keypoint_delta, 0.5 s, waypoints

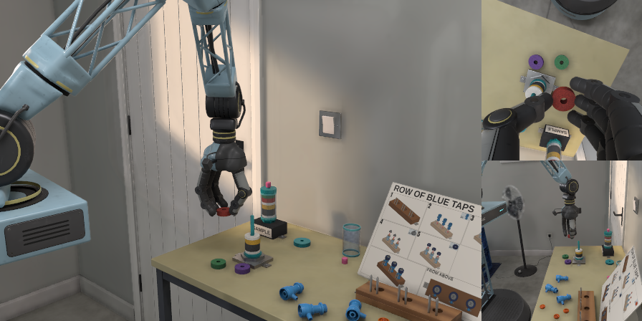R -52 500 1453, -2 100 1, -87 -2 50, 33, tips 0 -26 175, 30 21 177, 0 30 179, -30 21 177. Camera 1387, -1 25 97, 100 2 0

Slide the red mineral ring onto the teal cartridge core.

R570493493484500502519500500t500507498i500500500m500489497r500499500
